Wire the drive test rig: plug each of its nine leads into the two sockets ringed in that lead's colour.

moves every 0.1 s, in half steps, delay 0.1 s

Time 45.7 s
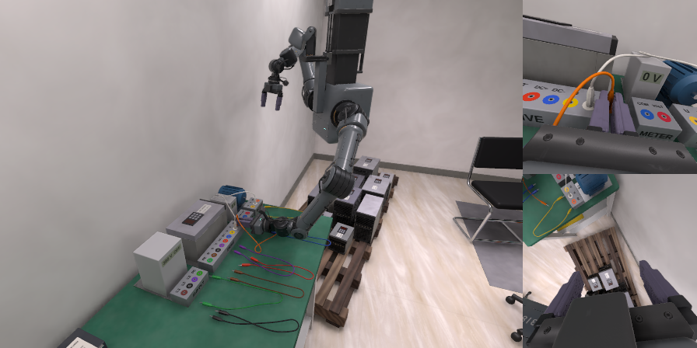C526 R509587628483598492426493567094e559509703 L468689508408513538538500592010e565616464

L503514501498500494500
L503512501
hold
hold
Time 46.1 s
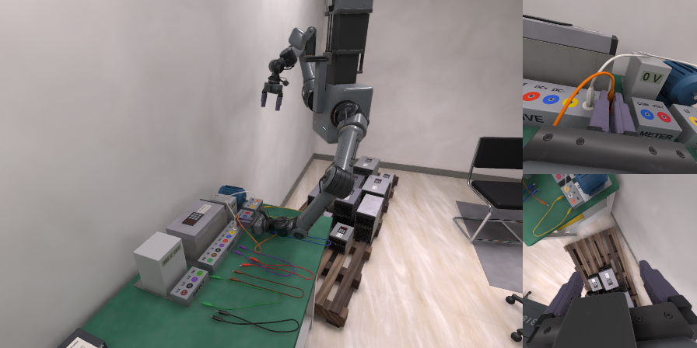C526 R509587628484598492426493567094e559509703 L468689508408513538538500592010e565616464

L501508502499500498500
L500504500500500500510
L500502500499500498509
L500502500499500498500
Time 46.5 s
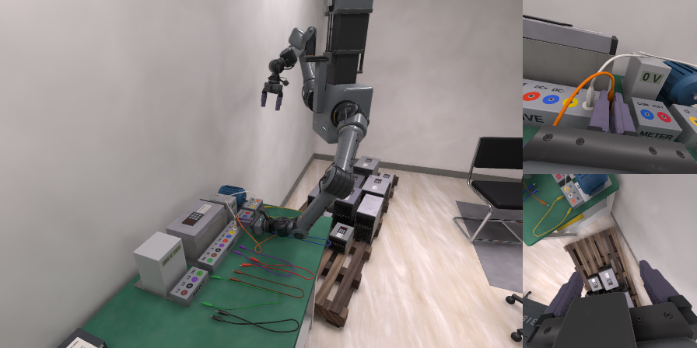C526 R509586628484598492426493567094e559509702 L468689508408513538538500592012e565616464

hold
L500496500
L513478495501500497500
L528456488505500496500
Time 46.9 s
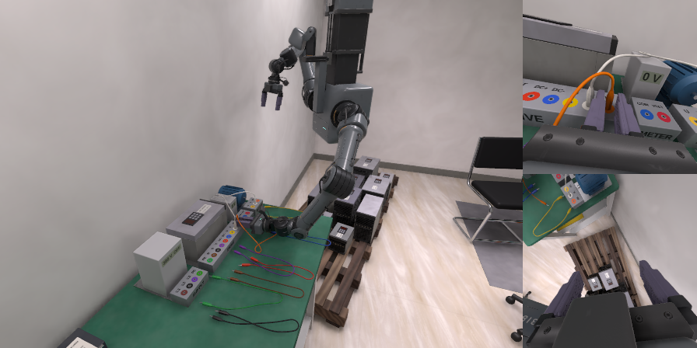C526 R509586628483598492426493567094e559509703 L469687508409514538538499592019e567614462

L539432478515498488500e548430455
L545418477525496476506e567412450
L546422486540492462500
L545438496550488450500
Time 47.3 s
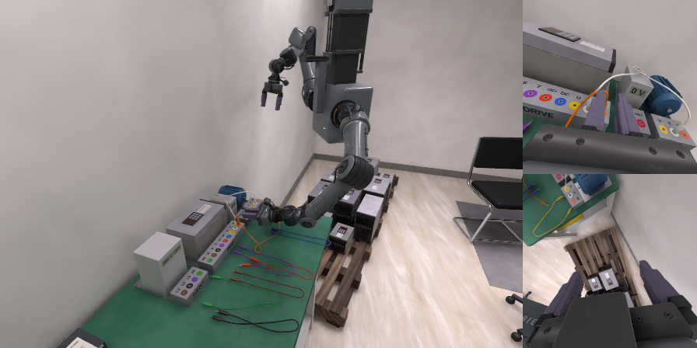C526 R509586628484598492426493567094e559509703 L478672504410523538532475591019e581598452

L546458509552484443500
L545478518548480440500
L545490524544476439500
L546496528542472440500
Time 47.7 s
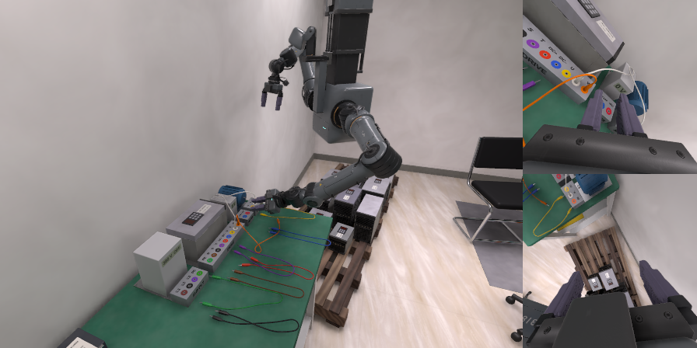C526 R509586628484598492426493567094e559509703 L488665507420547537498436577025e595587449

L548502527540468439500
L549504529537464438500
L549506531533460437500
L550512533529458439500
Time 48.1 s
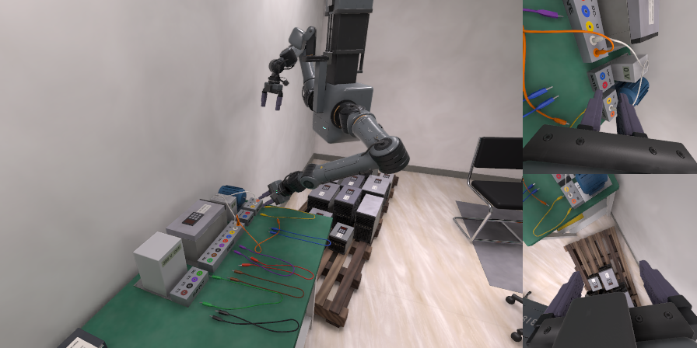C526 R509586628484598492426493567094e559509703 L499666514437570534449430550025e598584449

L550518533524456438500
L549524531520454437500e430496502
L547538530513454436500
L544550527507456436500
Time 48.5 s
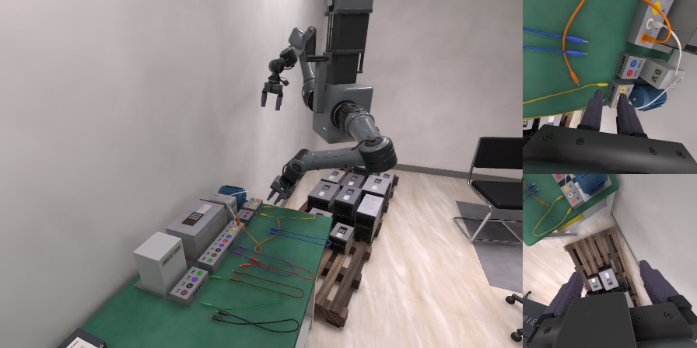C526 R509587628484598492426493567094e559509702 L510671520464589529411458516025e584583450

L537566525499464439500
L528574520495474446500
L515566512495486462500
L508548504496494476500
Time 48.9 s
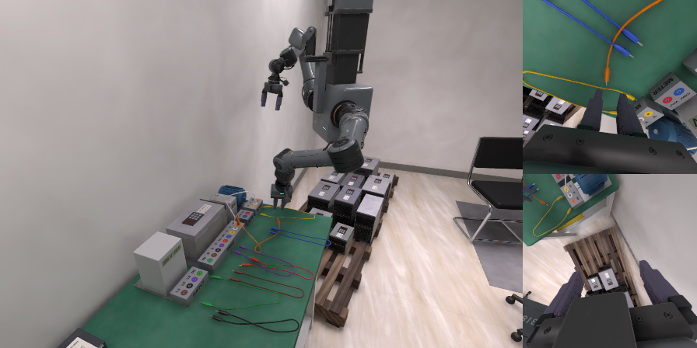C526 R509586628483598492426493567094e559509702 L516685524494597522400495496025e562587456

L503526501496498489500
L500508500499500496500
hold
hold
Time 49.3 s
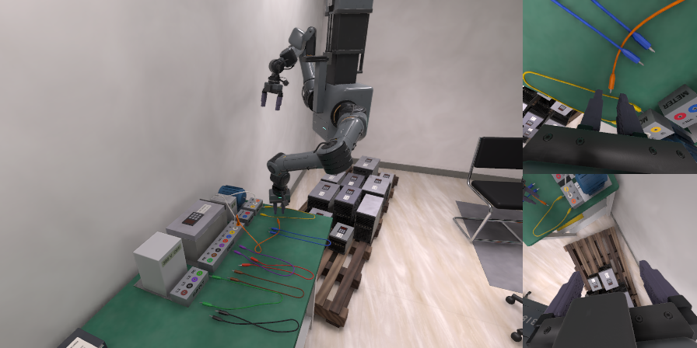C526 R509586628484598492426493567094e559509702 L516688524499598521400500496025e558589458

L499512498500496500500e498500501
L497526497500492500500e495506504
L497540497500490500500e495514504
L499546498500492500500
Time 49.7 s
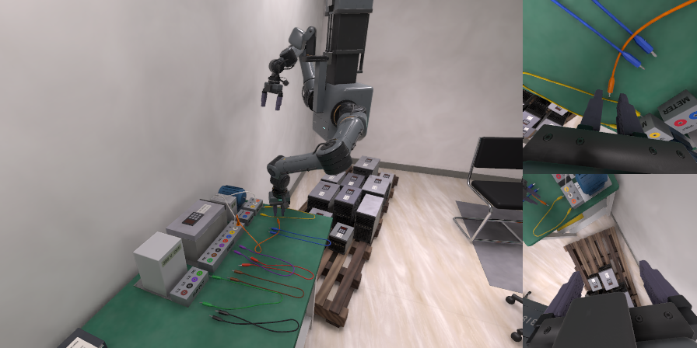C526 R509586628484598492426493567094e559509702 L516692524499598521400501492025e558589458

L500544500
L500538500
L500530500
L500520500
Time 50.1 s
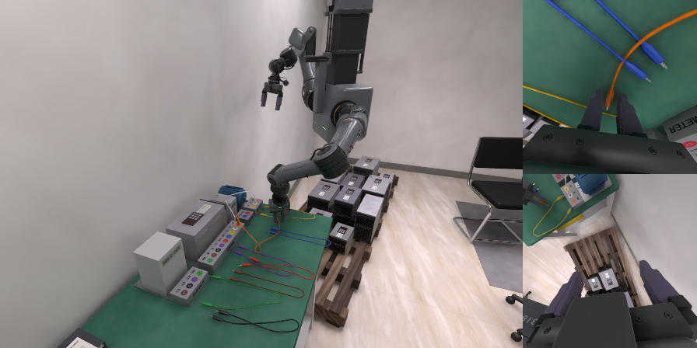C526 R509586628484598492426493567094e559509703 L516702524499598521401501489025e556594460

hold
hold
L500500500499500503475
hold
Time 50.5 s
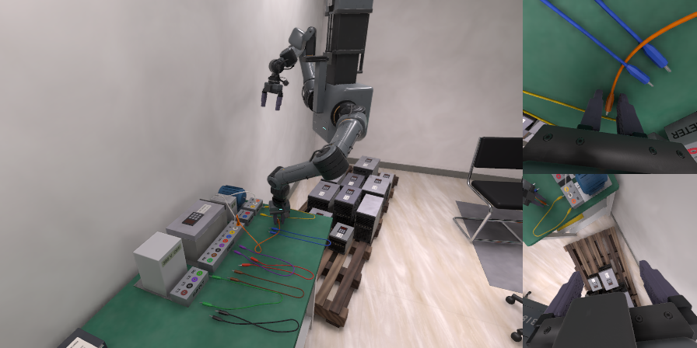C526 R509586628484598492426493567094e559509702 L516703524498598521401500489025e556595460

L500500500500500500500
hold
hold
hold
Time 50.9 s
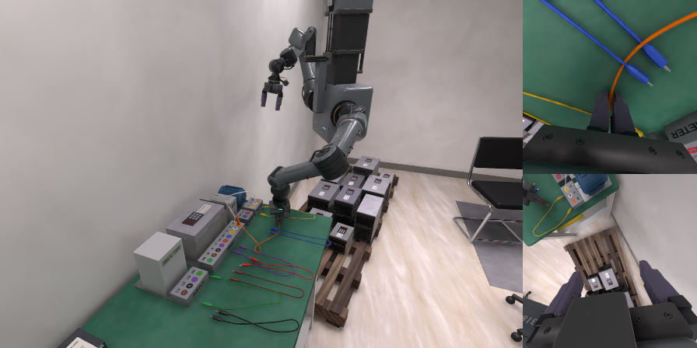C526 R509586628484598492426493567094e559509702 L516703524498598521401500489010e556595460

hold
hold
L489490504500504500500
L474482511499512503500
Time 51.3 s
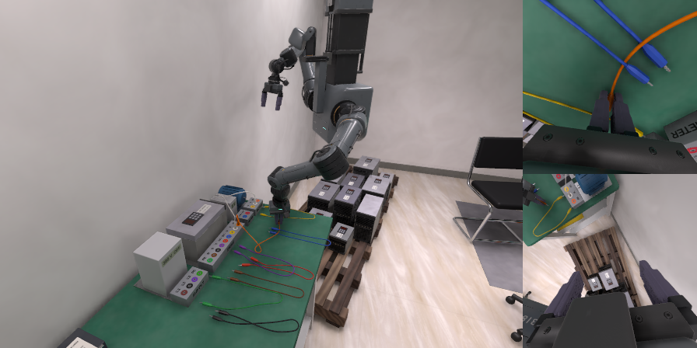C526 R509587628484598492426493567094e559509702 L515703524498598521400500490010e555595460

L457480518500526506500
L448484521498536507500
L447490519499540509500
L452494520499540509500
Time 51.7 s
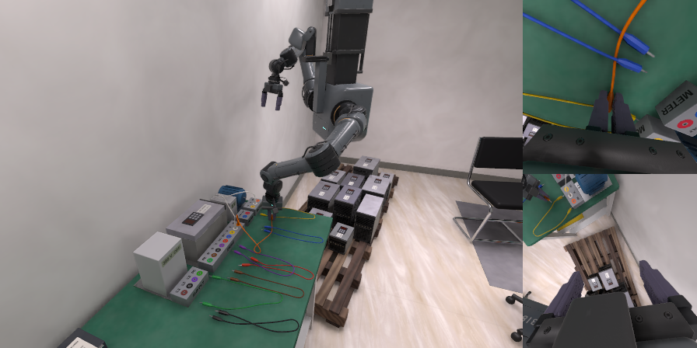C526 R509586628484598492426493567094e559509702 L506699528498598520401495511011e550594464

L462498514498532507500e466490523
L474498510499524504500
L487500505
L496500501501502502500
